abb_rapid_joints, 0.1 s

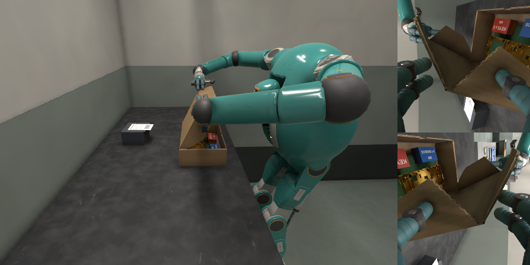R joints 60 79 -59 104 -24 50 97, 432 -143 228, 1 93 -37, 5 37 93, 74, tips 0 -46 145, 12 46 146, -12 44 147. L joints 70 78 -72 101 -16 51 92, 436 135 231, -4 -93 -35, -6 36 -93, 74, tips 0 47 146, 12 -45 146, -12 -45 147. Torso joints 481. Base. Camera 486 882 495, -4 -91 -42, -100 4 1
T_ROB_R: MoveAbsJ [60.3,79.0,-59.5,104.2,-24.0,49.8,97.4], vmax, fine, tool0;
T_ROB_R: g_MoveTo 73.6;
T_ROB_R: Set_thumb [0.0,-45.7,145.3];
T_ROB_R: Set_index [11.5,45.8,146.3];
T_ROB_R: Set_middle [-11.5,44.3,146.6];
T_ROB_L: MoveAbsJ [70.4,78.4,-72.1,101.3,-15.6,51.1,91.7], vmax, fine, tool0;
T_ROB_L: g_MoveTo 74.4;
T_ROB_L: Set_thumb [0.0,46.9,145.5];
T_ROB_L: Set_index [11.5,-44.6,146.4];
T_ROB_L: Set_middle [-11.5,-44.6,146.8];
Set_torso [481.4];
Set_base [0.0,0.0,0.0];

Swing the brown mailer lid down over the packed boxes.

T_ROB_R: MoveAbsJ [53.3,81.9,-56.5,111.6,-25.1,42.6,86.9], vmax, fine, tool0;
T_ROB_R: g_MoveTo 73.1;
T_ROB_R: Set_thumb [0.0,-46.2,145.5];
T_ROB_R: Set_index [11.5,44.5,146.6];
T_ROB_R: Set_middle [-11.5,44.1,146.4];
T_ROB_L: MoveAbsJ [64.0,82.0,-69.3,109.5,-16.4,43.5,81.0], vmax, fine, tool0;
T_ROB_L: g_MoveTo 72.1;
T_ROB_L: Set_thumb [0.0,43.9,145.5];
T_ROB_L: Set_index [11.5,-44.7,147.1];
T_ROB_L: Set_middle [-11.5,-45.0,146.8];
Set_base [0.2,0.1,0.0];
